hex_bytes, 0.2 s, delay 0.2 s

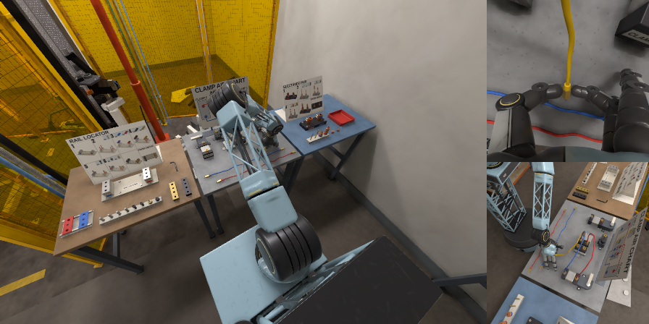R 160 914 885, -9 97 22, 78 -6 63, 12, tips 0 -21 157, 30 101 174, 0 15 160, -30 98 175. Camera 930, 0 77 64, 100 0 0

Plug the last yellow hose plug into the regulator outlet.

8017FF800800800800CD380079A80780089279E8008817FC80089A7AB
